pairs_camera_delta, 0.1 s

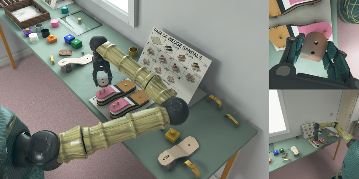R -167 -49 1478, 0 71 70, -98 15 -15, 57. Base. Camera 1138, 0 -71 -70

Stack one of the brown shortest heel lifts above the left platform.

position x=+0 y=+3 z=-4 rotation rx=+0.0 ry=+11.9 rz=+12.1 grip=-11 | base forward=+0 left=+0 turn_left=+0.0
